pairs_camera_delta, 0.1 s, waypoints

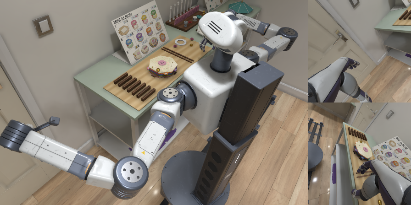R 344 -343 1435, -1 69 72, -97 16 -16, 55, tips 15 13 125, 24 81 125, 6 85 126, -10 40 66, -21 39 59. L -420 157 813, -1 69 72, 58 59 -55, 96, tips 15 12 123, 21 -106 124, 4 -106 125, -13 -107 122, -28 -104 102. Base. Camera 925, 1 -69 -72

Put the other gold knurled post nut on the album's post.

R: position x=-10 y=-17 z=+28 rotation rx=+0.3 ry=-1.4 rz=-1.4 grip=-17 thumb thumb_x=+0 thumb_y=+6 thumb_z=+0 index index_x=+0 index_y=-8 index_z=+0 middle middle_x=+0 middle_y=-12 middle_z=+0 ring ring_x=+0 ring_y=+0 ring_z=-1 little little_x=+0 little_y=+0 little_z=+0 | L: position x=+0 y=+0 z=+0 | base forward=+0 left=+0 turn_left=+0.0
